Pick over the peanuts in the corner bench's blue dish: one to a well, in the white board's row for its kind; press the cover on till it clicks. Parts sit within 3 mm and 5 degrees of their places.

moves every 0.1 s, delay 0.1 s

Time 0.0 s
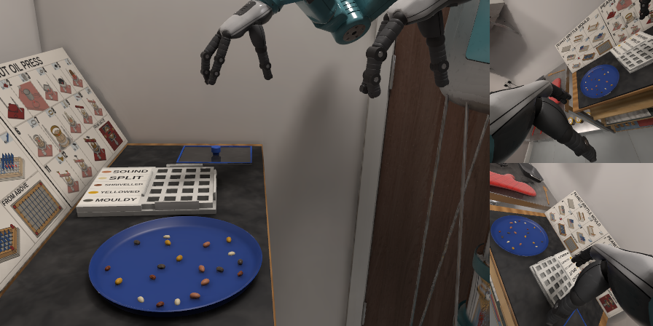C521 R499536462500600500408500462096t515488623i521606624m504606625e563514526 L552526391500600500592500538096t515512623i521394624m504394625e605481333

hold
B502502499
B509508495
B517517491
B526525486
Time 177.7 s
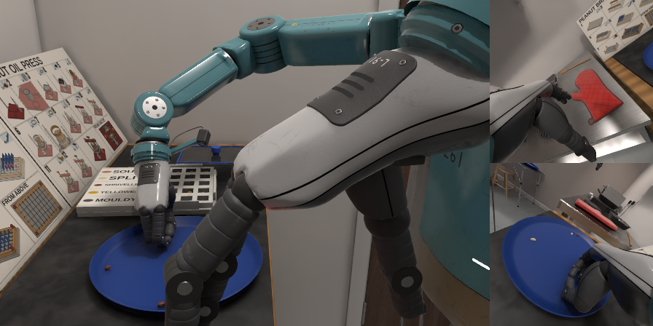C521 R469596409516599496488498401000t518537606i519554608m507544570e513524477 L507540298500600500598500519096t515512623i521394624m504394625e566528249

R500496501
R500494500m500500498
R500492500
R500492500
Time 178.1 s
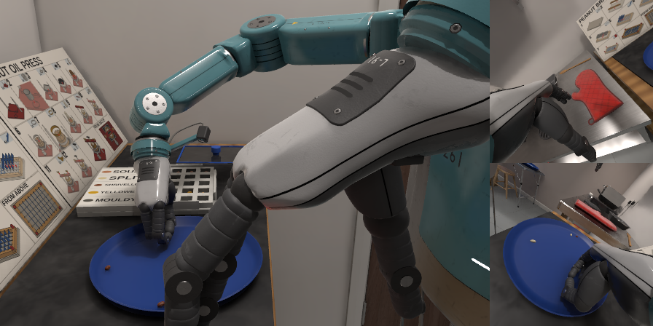C521 R469595409516599496488498401000t518537606i519553608m507544568e513523477 L507540298500600500598500519096t515512623i521394624m504394625e566528249

R500492500
R500492500m500500501
R500495500
R500498500
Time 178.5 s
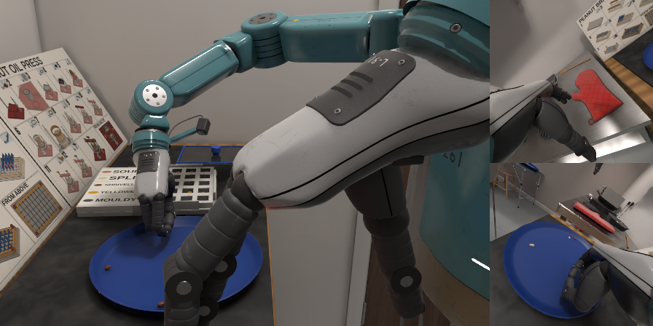C521 R470591409516599496488498401000t518537606i519553608m507544568e513521478 L507540298500600500598500519096t515512623i521394624m504394625e566528249

hold
hold
R502497502
R505494505e505493507
R510494509e508492511
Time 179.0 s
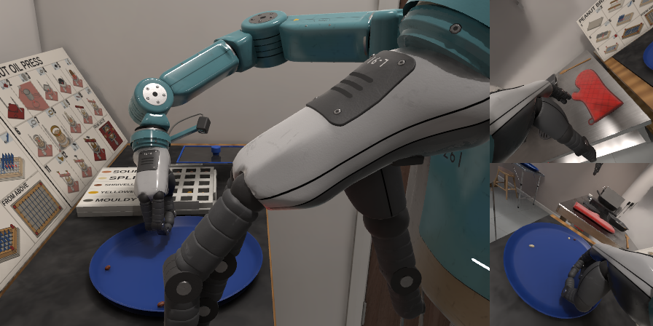C521 R470591410516599496488498401000t518537606i519553608m507544568e514521478 L507540298500600500598500519096t515512623i521394624m504394625e566528249

R515496513
R520498518
R524500522
R528501525
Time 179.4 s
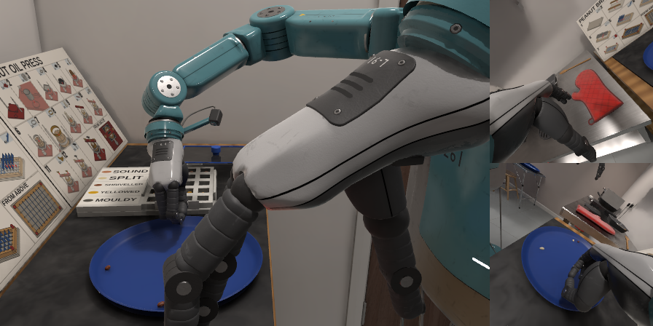C521 R476589415516599496488498401000t518537606i519553608m507544568e519518485 L507540298500600500598500519096t515512623i521394624m504394625e566528249

R531500528
R531500531
R527500534
R518500538t500502499
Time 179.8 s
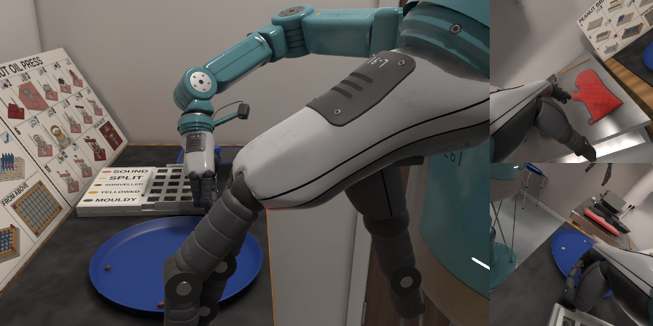C521 R488589427516599496488498401000t518537606i519553608m507544568e531519496 L507540298500600500598500519096t515512623i521394624m504394625e566528249

R509500542t500503499m500500499
R502500544
R498500544t500502499
R497500543
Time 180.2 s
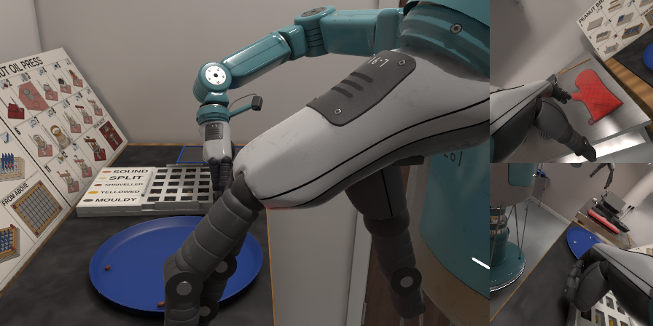C521 R494589444516599496488498401000t518537606i519553608m507544567e544519503 L507540298500600500598500519096t515512623i521394624m504394625e566528249

R496501543
R490500540i500498499m499500501
R481500534
R469501519e473498488
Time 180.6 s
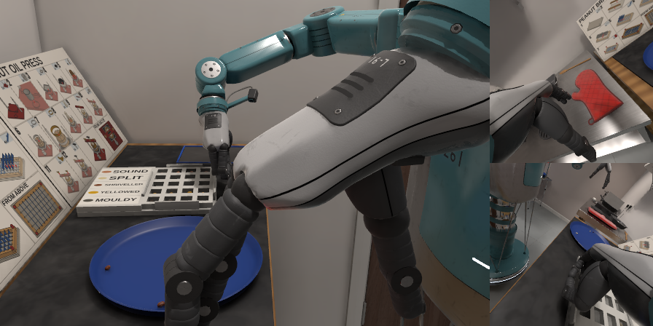C521 R492589462516599496488498401000t518537606i519553608m507544567e548519505 L507540298500600500598500519096t515512623i521394624m504394625e566528249

R461501506e462496481
R459499499e462499478
R464500498
R471500498
